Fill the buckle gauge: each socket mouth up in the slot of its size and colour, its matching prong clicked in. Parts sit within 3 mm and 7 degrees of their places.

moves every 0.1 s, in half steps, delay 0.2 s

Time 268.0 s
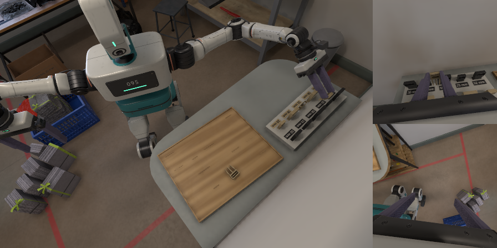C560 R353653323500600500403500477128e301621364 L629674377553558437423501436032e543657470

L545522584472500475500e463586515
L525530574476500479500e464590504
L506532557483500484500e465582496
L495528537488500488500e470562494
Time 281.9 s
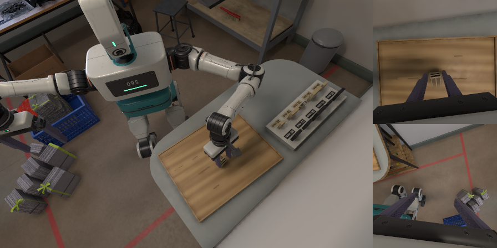C560 R353653323500600500403500477128e301620365 L517699317508599492424501436047e548652387

L500494500526500522500
L500498500522500520500e481484473
L499502502517500516500e485480483
L499504502512500512500
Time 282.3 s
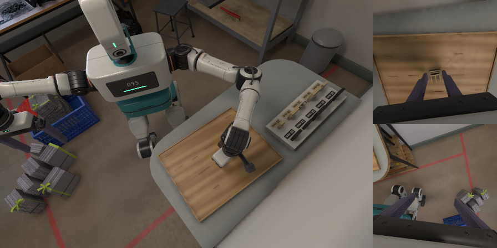C560 R353653323500600500403500477128e301621365 L517698317491599512423501436047e544648380

L500504500509500508500e489492489
hold
hold
hold
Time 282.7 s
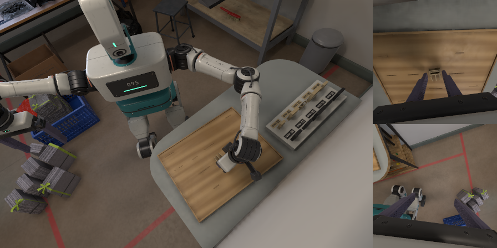C560 R353653323500600500403500477128e301620365 L517698317482596521423500436047e541645377

hold
L500510500
L503522499
L503526499
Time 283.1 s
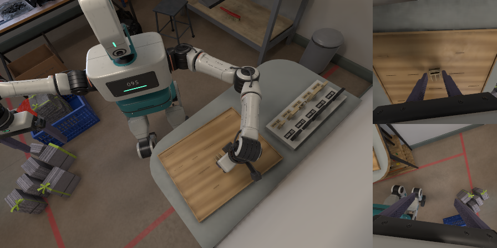C560 R353653323500600500403500477128e301620365 L517698317483596521423500436047e541645377

L500524500
L499518502
L500510500
hold
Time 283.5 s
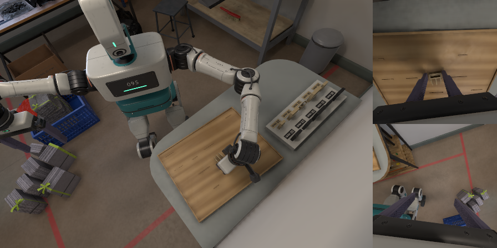C560 R353653323500600500403500477128e301620365 L517703317483596521423500436047e541647377

hold
L500500500500500500460
L500500500500500500460
L500500500500500500460
L500500500500500500460
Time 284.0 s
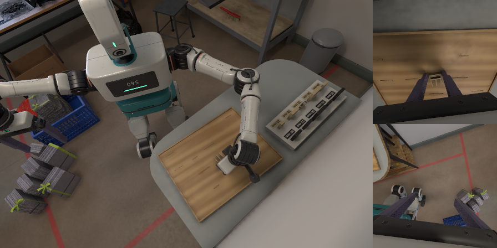C560 R353653323500600500403500477128e301620365 L517705317483596521423500436047e541647377

hold
L500492500
L500484500
L500478500
L500480500
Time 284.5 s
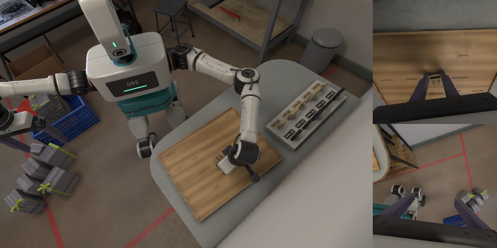C560 R353653323500600500403500477128e301620365 L518704317483596521423500436039e541647377

L500488500
hold
hold
L510488491495500496500
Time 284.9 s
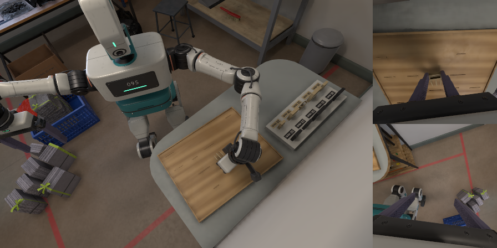C560 R353653323500600500403500477128e301620365 L518700317483596521423500436039e541646377

L524476484491500492500
L543466486484500487500
L564460492479500483500
L583456505476500479500
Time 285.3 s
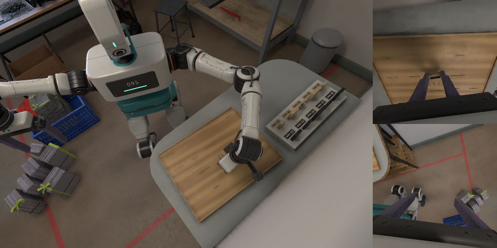C560 R353653323500600500403500477128e301620365 L520698316485597518423500436039e541644377

L594456518473500476500
L599458529472500475500
L599460538472500475500
L599466544472500475500
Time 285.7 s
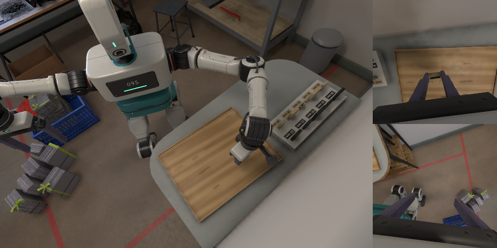C560 R353653323500600500403500477128e301620365 L534690316498600503423500436039e548640388

L597470548472500475500
L596472551472500475500
L594476555473500476500
L593478557473500476500
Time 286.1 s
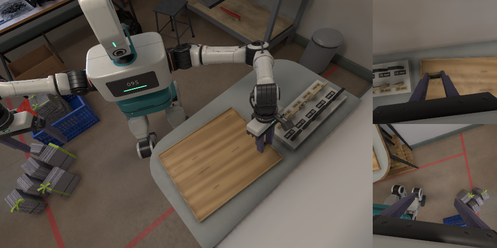C560 R353653323500600500403500477128e301620365 L559681325519596477423500436039e556643410

L592480560472500475500
L588484563472500475500
L587486565472500475500
L585488566472500475500e461540614
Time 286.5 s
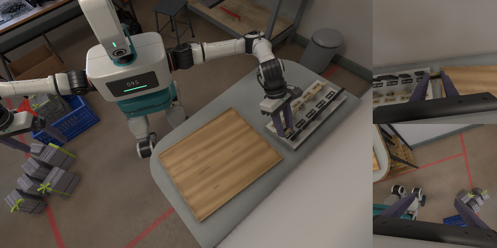C560 R353653323500600500403500477128e301620365 L579676338536583458423501436039e558649435

L583492572471500477500e451542610
L579498575473500478500e442546601
L574502577473500476500
L564512579472500475500
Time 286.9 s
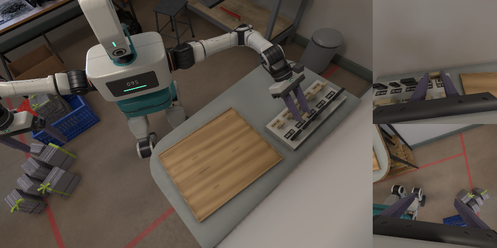C560 R353653323500600500403500477128e301620365 L598673352550564442423501436039e550658460

L552522583473500478500
L532524574476500479500e427548560
L512528559483500484500e438542543
L499526539487500490500
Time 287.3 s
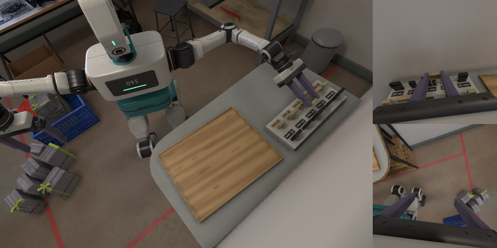C560 R353653323500600500403500477128e300620365 L612676370559541430423501436039e535668478

L492520523490500493500
L493512510
hold
hold
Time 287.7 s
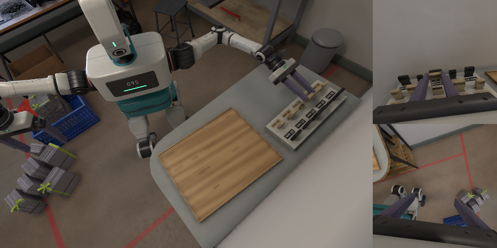C560 R353653323500600500403500477128e301620365 L613681379562528427424501436039e524675486

hold
L502506501
L502510501502500501500
L500510500
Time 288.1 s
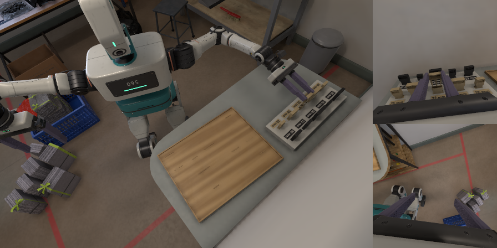C560 R353653323500600500403500477128e301620365 L613682380562527427424501436039e523675486

L498510499
L500510500
L500508500
L500508500
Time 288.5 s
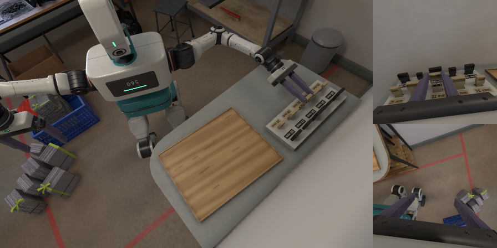C560 R353653323500600500403500477128e301620365 L613684380562528427424501436039e523675486

L500508500
L500506500
L500502500
hold
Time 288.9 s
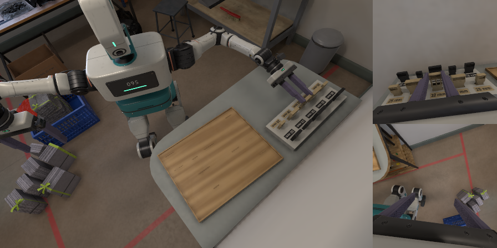C560 R353653323500600500403500477128e301620365 L613686380562528427424501436039e523676486

hold
L500508500
L500518500
L500522500
L500522500
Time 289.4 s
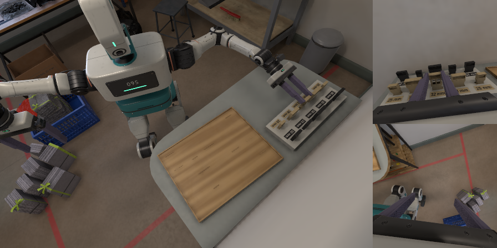C560 R353653323500600500403500477128e301620365 L613687380562528427424501436039e523676486

L500520500
L500516500
L499510502
L501512503
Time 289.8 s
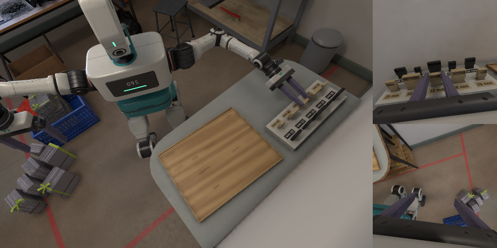C560 R353653323500600500403500477128e301620365 L613691379562528427423501436039e522678486

L502512501
L502510501
L502502501
L502494501
